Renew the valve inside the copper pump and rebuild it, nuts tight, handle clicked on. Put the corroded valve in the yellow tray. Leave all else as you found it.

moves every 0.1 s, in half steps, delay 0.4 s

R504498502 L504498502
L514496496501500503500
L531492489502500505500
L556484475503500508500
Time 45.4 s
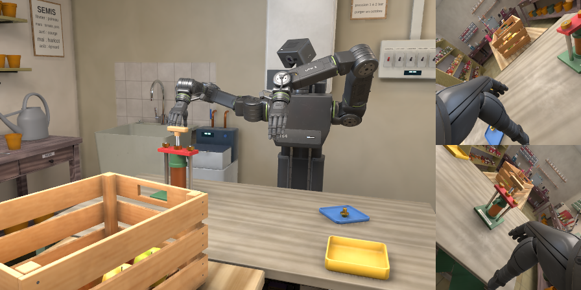C511 R462560648500600500470500405081t513490603i518589604m503590605r489590602l476588586e488527741 L549554581500600500530500595081t513510603i518411604m503410605r489410602l476412586e631489603

L582478464503500511500
L601472454504500514500e620510491
L612470451505500516500e632518498
R502498501 L615468450505500516500e636528504
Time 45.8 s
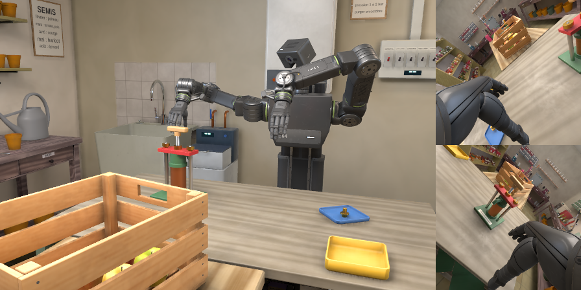C511 R462560648500600500470500405081t513490603i518589604m503590605r489590602l476588586e488527741 L552553580498600501530500595081t513510603i518411604m503410605r489410602l476412586e633489602

L617468451505500516500e633538509
L617468449506500514500e628546515
L616470448505500516500e620552521
L616470448505500516500e610558524
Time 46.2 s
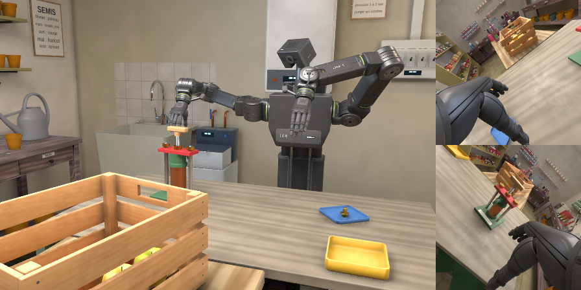C511 R462560648500600500470500405081t513490603i518589604m503590605r489590602l476588586e488527741 L569548572490599503530500595081t513510603i518411604m503410605r489410602l476412586e652491600

L617470449505500516500e600560528
L615470450504500514500
L609472451504500514500
L592476458505500512500
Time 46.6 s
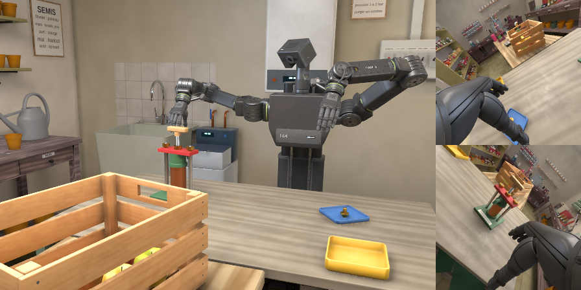C511 R462560648500600500470500405081t513490603i518589604m503590605r489590602l476588586e488527741 L590542562478597507530500595081t513510603i518411604m503410605r489410602l476412586e680501604

L573480469503500511500
L547486480
hold
hold
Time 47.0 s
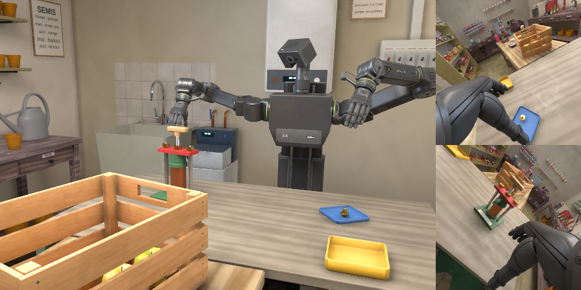C511 R462559648500600500470500405081t513490603i518589604m503590605r489590602l476588586e488527741 L607538554471595509531500595081t513510603i518411604m503410605r489410602l476412586e692509608

hold
hold
hold
hold
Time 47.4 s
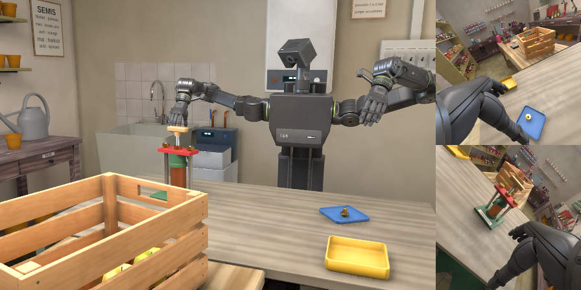C511 R462559647500600500470500405081t513490603i518589604m503590605r489590602l476588586e488527741 L615536551467594510531500595081t513510603i518411604m503410605r489410602l476412586e697514610

L504498502
L503498504
hold
L503498504
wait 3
B500497499
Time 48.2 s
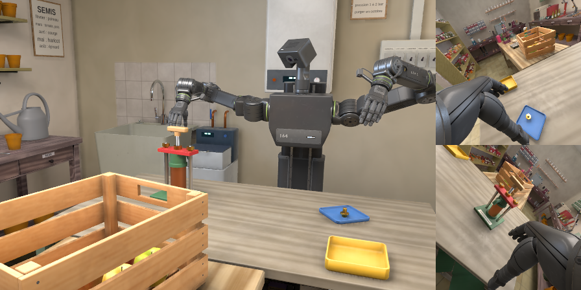C511 R462560647500600500470500405081t513490603i518589604m503590605r489590602l476588586e488527741 L615535551467594510531500595081t513510603i518411604m503410605r489410602l476412586e697514610

B501489497
B503478495
B505467492
B506457489
B507448487
B508442486
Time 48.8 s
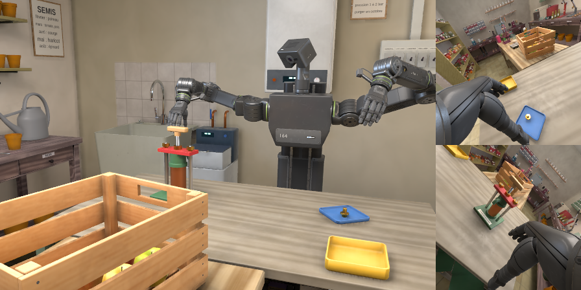C511 R461559648500600500470500405081t513490603i518589604m503590605r489590602l476588586e487527741 L614536551467594511531500595081t513510603i518411604m503410605r489410602l476412586e695514610

B508437484
B508434483
B508432483
B508433484
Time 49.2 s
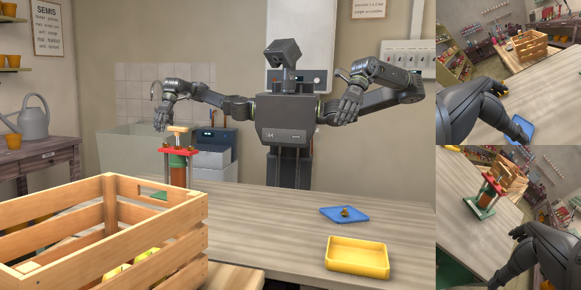C511 R443559655500600500467500406081t513490603i518589604m503590605r489590602l476588586e472527747 L593536554468594512534500594081t513510603i518411604m503410605r489410602l476412586e676514610

B508436484
B508441485
B507447487
B506455489
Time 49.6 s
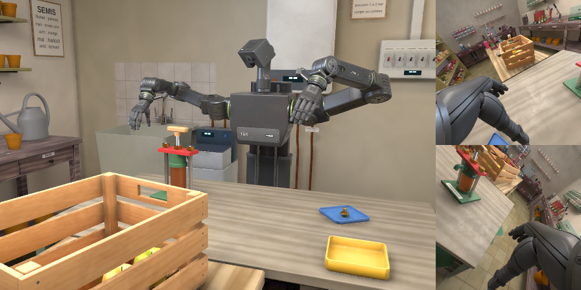C511 R411560669500600500462500408081t513490603i518589604m503590605r489590602l476588586e442527762 L555535560468594513539500592081t513510603i518411604m503410605r489410602l476412586e638514612

B505465491
B503476493
B502487497
hold
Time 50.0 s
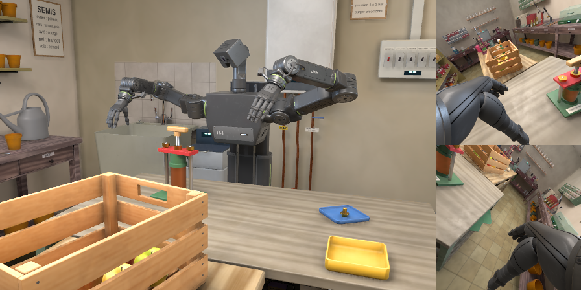C511 R388560680501600500459500409081t513490603i518589604m503590605r489590602l476588586e426527770 L528535566469594514542500591081t513510603i518411604m503410605r489410602l476412586e618514614

hold
hold
hold
hold
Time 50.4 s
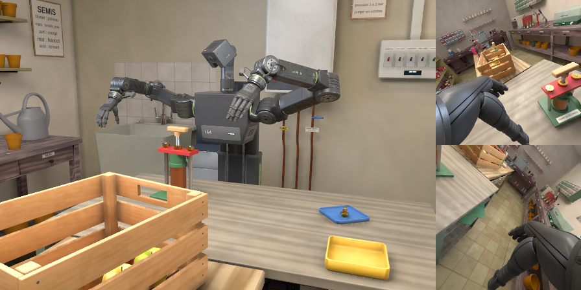C511 R377560687501600500457500410081t513490603i518589604m503590605r489590602l476588586e417527775 L515535569470594515544500590081t513510603i518411604m503410605r489410602l476412586e605515616

hold
hold
hold
hold
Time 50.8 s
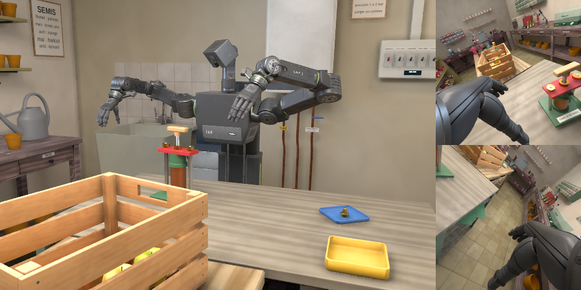C511 R378559686500600500457500410081t513490603i518589604m503590605r489590602l476588586e417527775 L516535569469594515544500590081t513510603i518411604m503410605r489410602l476412586e605514616

Li499500500m500506500r500501500
Li498500500m500528495r500517501l501507503
Li496500500m501547477r501544490l503531505
Li496500500m502544463r502554464l506551489
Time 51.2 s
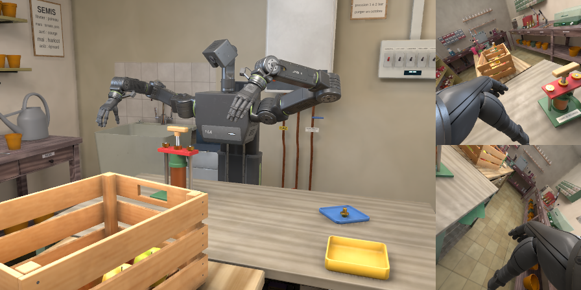C511 R378560686500600500457500410081t513490603i518589604m503590605r489590602l476588586e417527775 L515535569469594515544500590081t513510603i518411604m503410605r489410602l476412586e605514616

Lm502525466r502538456l505547465
Lm501508480r501514464l504525460
Lm500502493l501504474
Lm500501495l499498493
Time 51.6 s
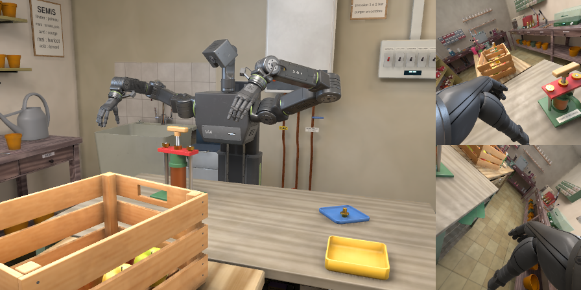C511 R378560686500600500457500410081t513490603i518589604m503590605r489590602l476588586e417527775 L515535569469594515544500590073t513510603i516411604m503438600r490429603l477422590e605514616

Lr500500498l500499498
R503500495496500498500
R506504476491500491500e480518487
R512510447484502483500e459540474
